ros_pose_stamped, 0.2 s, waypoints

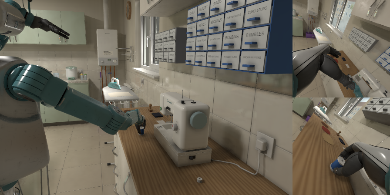R 702 -218 35, 36 9 -93, 90 22 37, 34, tips 15 22 125, 21 71 125, 4 71 125. L 381 43 601, 40 -79 -47, -87 -49 9, 96, tips 15 12 123, 21 -106 124, 4 -106 125. Camera -305 -847 503, 84 50 -21, 51 -86 0
right_pose: {position: {x: 0.7016, y: -0.2183, z: 0.0354}, orientation: {x: 0.606, y: 0.772, z: 0.150, w: 0.118}}
right_gripper: {position: 0.0338}
right_thumb: {thumb_x: 0.0150, thumb_y: 0.0219, thumb_z: 0.1245}
right_index: {index_x: 0.0212, index_y: 0.0709, index_z: 0.1254}
right_middle: {middle_x: 0.0042, middle_y: 0.0705, middle_z: 0.1251}
left_pose: {position: {x: 0.3813, y: 0.0434, z: 0.6012}, orientation: {x: 0.750, y: -0.413, z: 0.426, w: 0.292}}
left_gripper: {position: 0.0960}
left_thumb: {thumb_x: 0.0151, thumb_y: 0.0119, thumb_z: 0.1231}
left_index: {index_x: 0.0212, index_y: -0.1056, index_z: 0.1243}
left_middle: {middle_x: 0.0041, middle_y: -0.1061, middle_z: 0.1253}

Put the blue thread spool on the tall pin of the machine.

right_pose: {position: {x: 0.7008, y: -0.2190, z: 0.0584}, orientation: {x: 0.620, y: 0.761, z: 0.148, w: 0.120}}
right_gripper: {position: 0.0183}
right_thumb: {thumb_x: 0.0159, thumb_y: 0.0280, thumb_z: 0.1234}
right_index: {index_x: 0.0212, index_y: 0.0659, index_z: 0.1244}
right_middle: {middle_x: 0.0042, middle_y: 0.0688, middle_z: 0.1242}
left_pose: {position: {x: 0.3812, y: 0.0434, z: 0.6013}, orientation: {x: 0.750, y: -0.413, z: 0.426, w: 0.292}}
